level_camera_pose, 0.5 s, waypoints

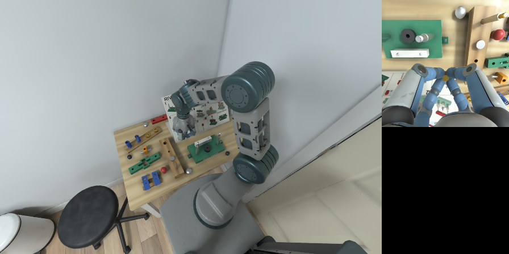R -35 646 452, -1 100 0, -95 -1 32, 13, tips 0 -15 157, 16 0 157, 0 16 157, -16 0 157. Base. Head -28 52. Camera 795, 0 79 62, 100 0 0
R491661363499600500405499532013t500500500i500500500m500500500r500500500 B500500500 E500500

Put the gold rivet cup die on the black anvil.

R517655360500600500405500532000t500508496i487500493m500487493r513500493 E501500
